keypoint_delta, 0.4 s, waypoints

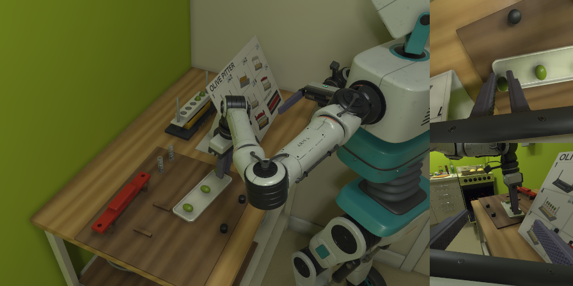R 284 729 1014, -71 16 -68, -65 21 73, 128. L 43 841 865, -8 99 7, -61 1 -79, 21. Base. Camera 885, 1 64 77, 100 -2 0

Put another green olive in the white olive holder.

R500500500 L473464513537503542516486542 B500500500
